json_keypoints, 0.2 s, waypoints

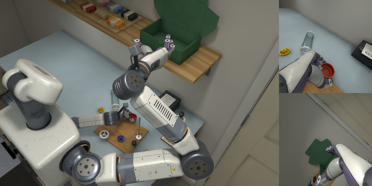R 454 -139 715, 63 78 0, 78 -63 -2, 96, tips 15 -12 123, 21 106 124, 4 106 125, -13 107 122, -28 104 102. L 542 33 32, 54 -43 -73, -48 -86 16, 37, tips 15 -11 125, 15 -82 126, 6 -44 74, -10 -40 66, -21 -39 60. Camera -70 -534 1160, 52 43 -74, 67 -74 3
{"right": {"points": [378.2, -232.3, 715.7, 408.4, -102.5, 716.5, 498.7, -175.3, 714.0], "thumb": [14.9, -12.0, 123.1], "index": [21.1, 105.6, 124.2], "middle": [3.9, 106.3, 125.3], "ring": [-12.5, 106.7, 121.6], "little": [-28.1, 104.4, 102.2]}, "left": {"points": [477.7, 84.2, 118.9, 528.7, 7.9, 36.4, 555.8, 57.2, 27.3], "thumb": [15.1, -10.8, 124.5], "index": [15.0, -82.0, 125.5], "middle": [5.9, -43.8, 74.1], "ring": [-9.8, -40.2, 65.8], "little": [-21.3, -38.8, 59.9]}}

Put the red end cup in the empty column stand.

{"right": {"points": [378.1, -232.2, 715.7, 408.3, -102.4, 716.6, 498.6, -175.2, 714.1]}, "left": {"points": [477.6, 84.2, 118.9, 529.2, 9.1, 36.3, 555.1, 56.2, 27.5], "thumb": [15.1, -14.8, 124.5], "index": [15.0, -76.9, 125.5], "middle": [5.9, -43.8, 74.0], "ring": [-9.8, -40.2, 64.8], "little": [-21.1, -38.8, 59.8]}}
